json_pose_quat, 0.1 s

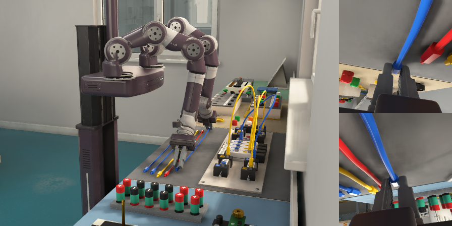R 328 -240 27, 0 -70 -72, 100 -1 1, 12. L 328 347 26, 0 69 -73, -100 0 -1, 12. Base. Camera 715 -1543 559, -30 92 -23, 95 31 0
{"right": {"position": [0.328, -0.240, 0.027], "rotation": [0.267, 0.659, 0.652, -0.263], "gripper": 0.012}, "left": {"position": [0.328, 0.347, 0.026], "rotation": [0.264, -0.660, 0.654, 0.258], "gripper": 0.012}, "base": [0.000, 0.000, 0.000]}

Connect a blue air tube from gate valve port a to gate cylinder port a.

{"right": {"position": [0.332, -0.239, 0.050], "rotation": [0.228, 0.690, 0.646, -0.233], "gripper": 0.000}, "left": {"position": [0.332, 0.346, 0.050], "rotation": [0.239, -0.696, 0.642, 0.214], "gripper": 0.000}}
